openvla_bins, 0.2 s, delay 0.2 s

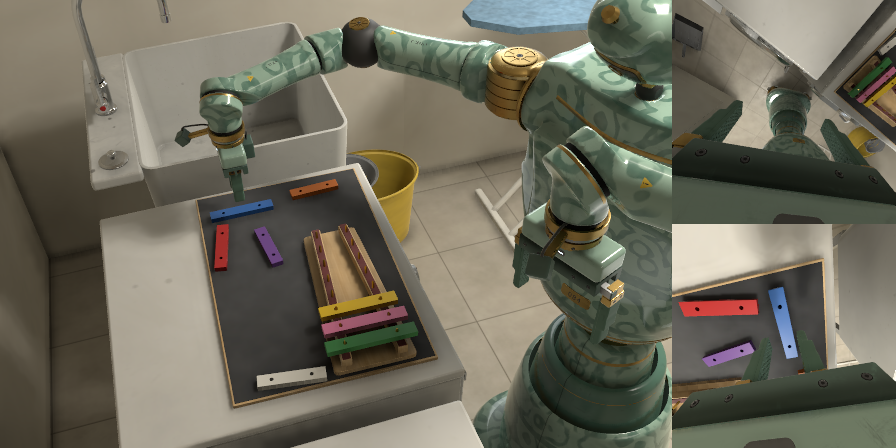R -198 -71 1555, 5 74 67, -27 -63 73, 36. L 275 98 955, 6 74 67, -62 -50 60, 110. Base. Camera 1056, -6 -74 -67

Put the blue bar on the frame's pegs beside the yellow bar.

129 136 137 128 128 128 84 128 128 128 128 128 128 255 128 128 128
